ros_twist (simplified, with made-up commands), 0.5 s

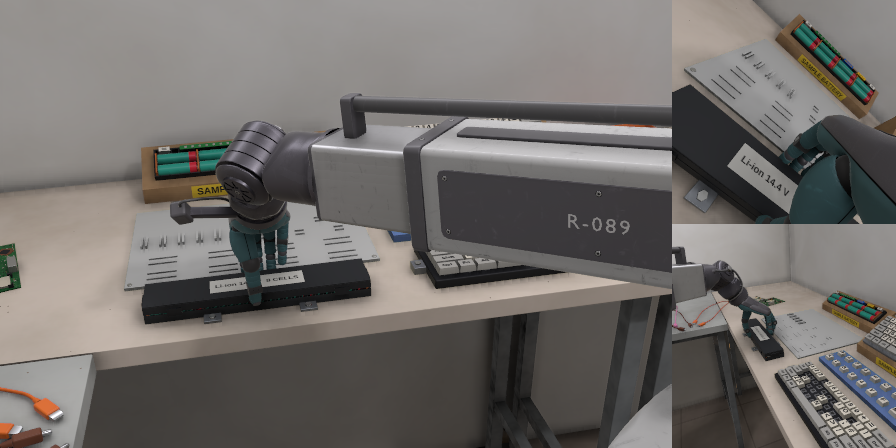R 654 243 15, -3 0 -100, 95 -30 -3, 53, tips 15 13 122, 21 81 123, 4 81 123, -13 81 119, -28 75 108. Base. Camera -117 513 494, 80 -41 -44, -47 -88 -4

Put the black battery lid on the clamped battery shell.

twist: {linear: {x: -0.001, y: 0.001, z: 0.000}, angular: {x: 0.00, y: 0.00, z: 0.00}}
gripper: {position: 0.064}
thumb: {thumb_x: 0.000, thumb_y: -0.055, thumb_z: 0.009}
index: {index_x: 0.001, index_y: 0.040, index_z: 0.000}
middle: {middle_x: -0.001, middle_y: 0.031, middle_z: 0.003}
ring: {ring_x: -0.001, ring_y: 0.019, ring_z: 0.000}
little: {little_x: 0.000, little_y: 0.014, little_z: -0.004}
cmd_vel: {linear: {x: 0.000, y: 0.000}, angular: {z: 0.000}}
